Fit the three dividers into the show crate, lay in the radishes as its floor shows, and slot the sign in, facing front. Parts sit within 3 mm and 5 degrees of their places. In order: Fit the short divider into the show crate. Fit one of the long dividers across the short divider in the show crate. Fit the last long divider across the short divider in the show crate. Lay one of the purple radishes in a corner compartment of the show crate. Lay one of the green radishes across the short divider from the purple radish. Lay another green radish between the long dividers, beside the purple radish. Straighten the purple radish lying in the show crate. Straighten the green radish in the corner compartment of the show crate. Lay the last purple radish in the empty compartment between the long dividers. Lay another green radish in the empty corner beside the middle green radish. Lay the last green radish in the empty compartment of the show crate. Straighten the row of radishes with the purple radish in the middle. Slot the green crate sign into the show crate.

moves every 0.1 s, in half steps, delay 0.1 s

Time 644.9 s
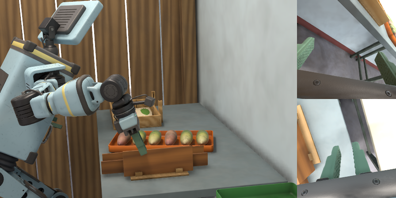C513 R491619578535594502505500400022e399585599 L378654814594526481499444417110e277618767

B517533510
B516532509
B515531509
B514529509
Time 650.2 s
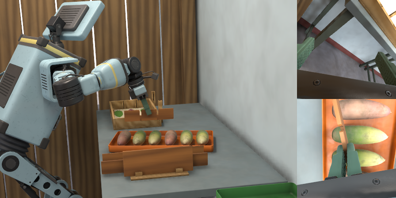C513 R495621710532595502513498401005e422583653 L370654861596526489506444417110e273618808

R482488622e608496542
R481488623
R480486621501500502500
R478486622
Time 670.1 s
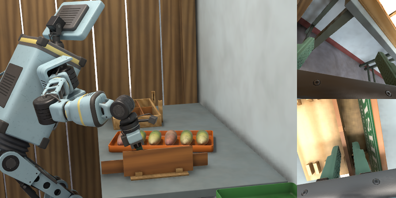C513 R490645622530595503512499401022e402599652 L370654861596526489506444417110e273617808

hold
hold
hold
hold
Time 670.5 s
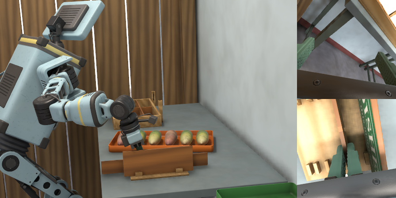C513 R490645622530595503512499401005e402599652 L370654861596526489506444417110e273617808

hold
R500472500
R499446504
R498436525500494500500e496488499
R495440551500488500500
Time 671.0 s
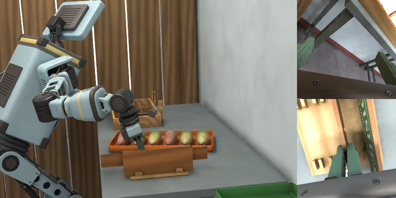C513 R490638623530595503513499401005e402596652 L370654861596526489506444417110e273617808

R493448584500480500500
R490458612501472502500e482500501
R490468627502468501500e488506501
R488474629502468499500e490500501
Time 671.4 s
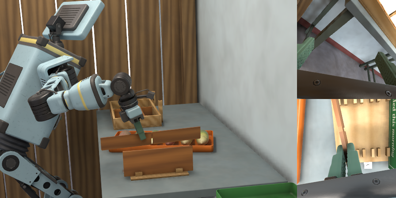C513 R488627643529595508530499404005e399595652 L370654861596526489506444417110e273617808

R486478630500468500500e498502501
R487480632501466502500e512500499
R489482633502466501500e522500498
R489484631502468501500e532494498
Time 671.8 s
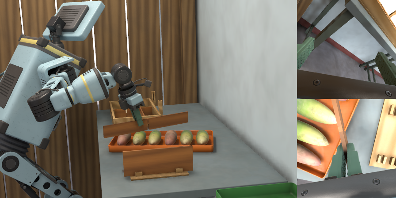C513 R486622672525596514552499415005e398595652 L370654861596526489506444417110e273618808

R486484630502468501500e541490498
R484482630502466499500e554494500
R484480630500466500500e569490503
R484482630501468502500e580482504
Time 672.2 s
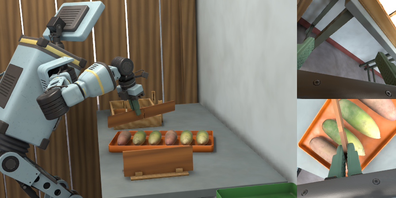C513 R483619700521596521571499430005e407594651 L370654861596526489506444417110e273618808

R484482630502468501500e590476514
R482482629502468499500e601476521
R482482629500466500500e609472531
R480482627500466500500
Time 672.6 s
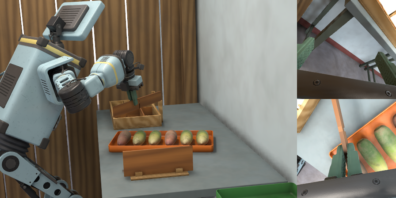C513 R479615729515596525586500450005e427589654 L370654861596526489506444417110e273618808

R482480627502468499500
R480482627502468501500
R480482627501468502500
R480484627500468500500e608462604
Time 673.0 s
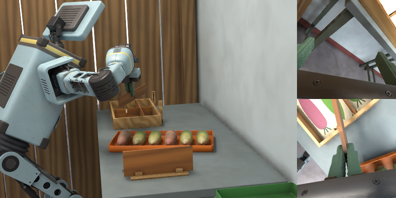C513 R475611758508596528596500473005e454581667 L370654861596526489506444417110e273618808

R478490628500468500500e595464611
R477498626502468499500e581472619
R479516623502468499500e568486617
R480538615502470499500e554500610
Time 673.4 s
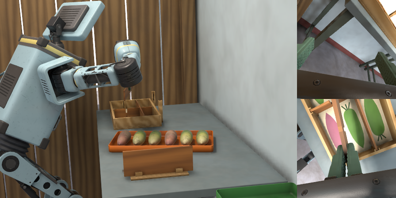C513 R470610786501596528600500497005e476574692 L370654861596526489506444417110e273618808

R484566589500478500500e537516587
R491580560500486500500e522528558
R495572530502492499500
R500552508
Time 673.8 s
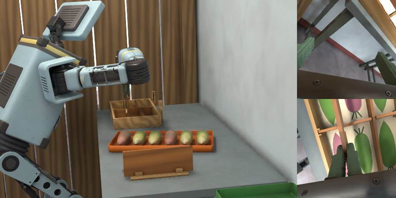C513 R467624804496596527599501512005e485576712 L370654861596526489506444417110e273618808

R500530500
hold
hold
hold
hold
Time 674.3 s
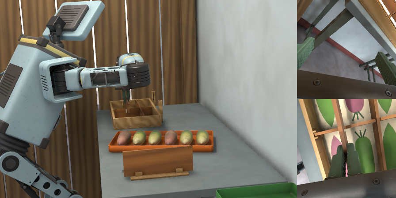C513 R467629804496596528599500513005e485580713 L370654861596526489506444417110e273618808

R500506500
R501514502
R501516502
R501512502
R499508504
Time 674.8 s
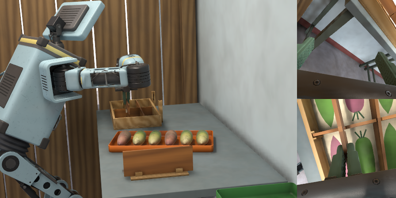C513 R467632804496596528599500513005e486581713 L370654861596526489506444417110e273618808

R498506509
R500508506502500499500
R501514502504500499500
R500522500504500501500
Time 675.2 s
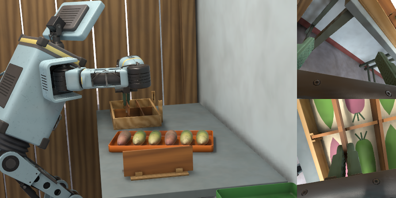C513 R467634806496596529599500513005e486582714 L370654861596526489506444417110e273618808

R499530498
R500536500
R500536500
R500532500
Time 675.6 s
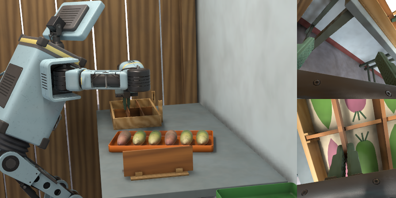C513 R467640805496595531599500513005e486586713 L370654861596526489506444417110e273618808

R500524500
R500512500e500500500
Re500496500
R500500500
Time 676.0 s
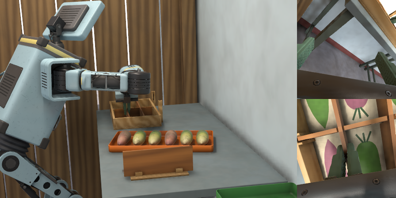C513 R466645805496595530599500513005e485588713 L370654861596526489506444417110e273618808

hold
R500500500502500499510
hold
R500500500500500500500
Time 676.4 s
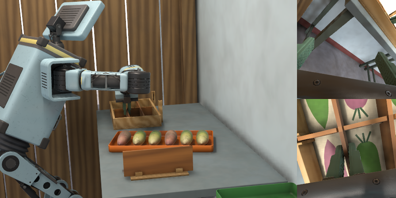C513 R467645805496595531599500513016e485588713 L370654861596526489506444417110e273618808

hold
R500496500
R500476500
R501454498
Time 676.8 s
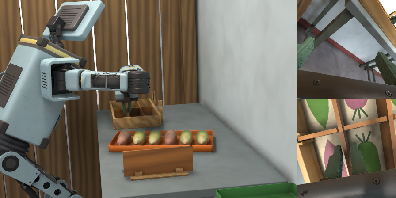C513 R466644805496595531599500513015e485588713 L370654861596526489506444417110e273618808

R508446490500508500500
R519448477498522499500
R537458453496544499500e486472454
R552470431495564497500e477476438
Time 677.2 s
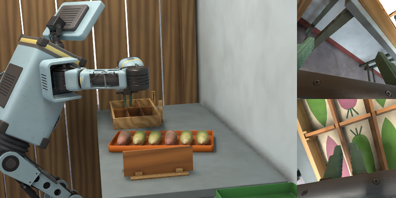C513 R470633802501595530600499501015e485583710 L370654861596526489506444417110e273618808

R559482416495574495500e472488433
R558490413495578497539e469492438
R553494412498578499500
R547498411498578501500
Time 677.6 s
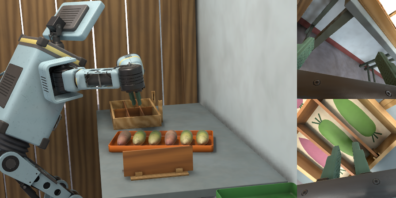C513 R482629783518596521584496446029e479580695 L370654861596526489506444417110e273618808

R541500413502578501500
R535500412505578503500
R525500413509576504500
R517500415511576503500
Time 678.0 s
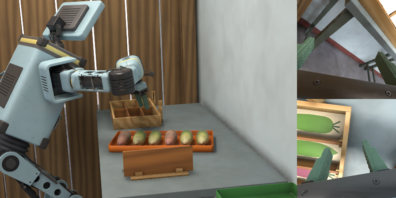C513 R491629763526596510540499408054e470581682 L370654861596526489506444417110e273618808

R509500415509576502500
R501500415509576502500
R492500413509576502500
R485500411507576504500
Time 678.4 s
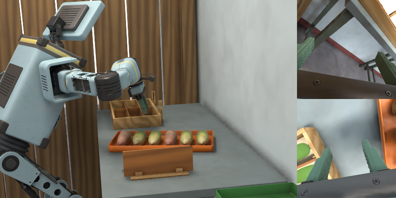C513 R492629744528596502482507402054e457583669 L370654861596526489506444417110e273618808

R475500412504578507500
R467500414502578508500e444512467 Le499500498
R459502414501578510500e440516468
R452502413501578512500e434514470
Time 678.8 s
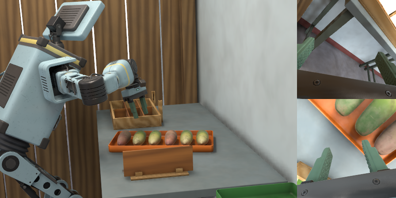C513 R486629724521597490430508429054e444585660 L370654861596526489506444417110e273618808

R445504415501578512500e428512471
R441506418501578512500e419504474
R442512422501572510500e411484476
R449518431502564508500e411462482
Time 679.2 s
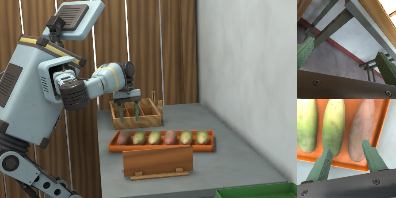C513 R473630705505598483402501481054e427587654 L370654861596526489506444417110e273617808

R463522452501546504500e429460488
R478524471500528500500
R493516487500512500500
R499506496
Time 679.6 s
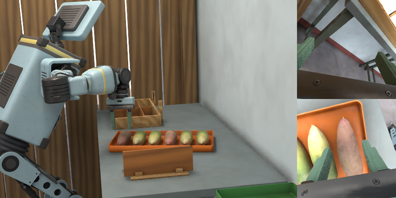C513 R466635696497599484401499512054e411580651 L370654861596526489506444417110e273618808

R500500500500500500500
hold
R500504500
R502526499500502500500
R503548497
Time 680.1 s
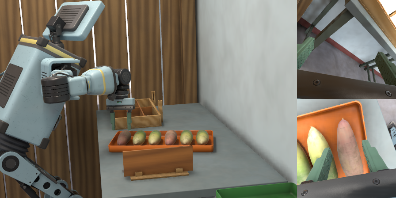C513 R466635696497599484401499513054e411580651 L370654861596526489506444417110e273618808

R501554498500502500500
R499546498
R500526500
R500510500
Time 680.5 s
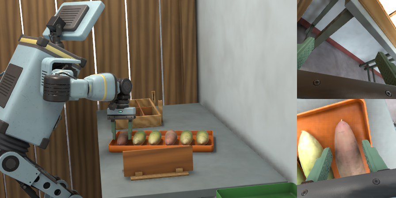C513 R466646695497599484401499514054e412579651 L370654861596526489506444417110e273618808

hold
hold
R500500500500500500460
R500500500500500500460
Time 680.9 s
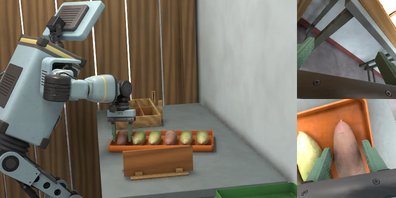C513 R466647695497599484401499514054e412579651 L370654861596526489506444417110e273618808

R500500500500500500460
R500500500500500500490
R500500500500500500490
R500500500500500500490
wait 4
R500492500
R500486500
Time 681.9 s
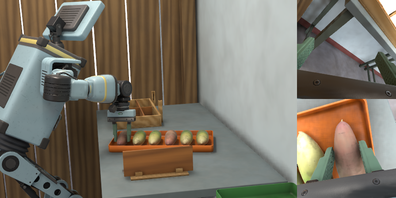C513 R466647695497599484401499514044e412579651 L370654861596526489506444417110e273618808

R501480502e498506501
R500480500e493508498
R500484500
hold
